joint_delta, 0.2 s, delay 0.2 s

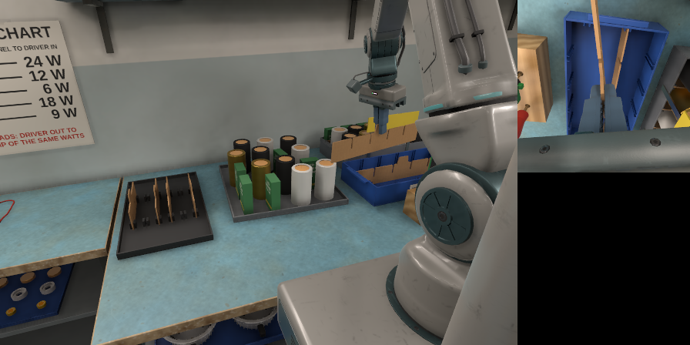R joints -3 25 -29 107 5 45 50, 515 -202 203, 4 -18 -98, 97 23 -1, 2. Torso joints 509. Base. Camera -161 332 486, 86 -24 -45, -28 -96 -3

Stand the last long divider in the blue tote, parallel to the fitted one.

R616556488434544518452498 B500500500
